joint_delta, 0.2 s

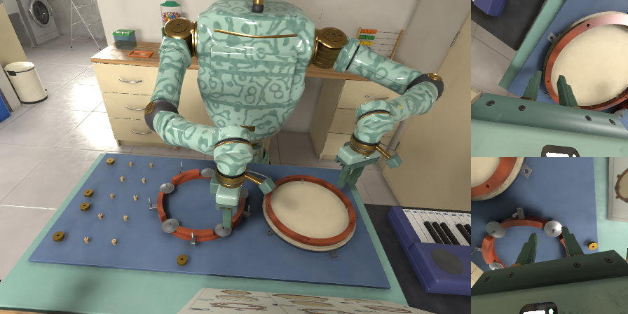R joints 74 5 -57 69 100 -133 15, 573 -41 89, 0 0 -100, 99 -10 0, 46. L joints 76 65 -73 121 113 -110 115, 430 295 97, 0 1 -100, 42 -91 0, 32. Torso joints 254. Base. Camera 991 -29 603, -78 -1 -62, -5 100 5

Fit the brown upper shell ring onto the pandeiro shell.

R520455474478516501723494 L499500500499499501499500 B500500500
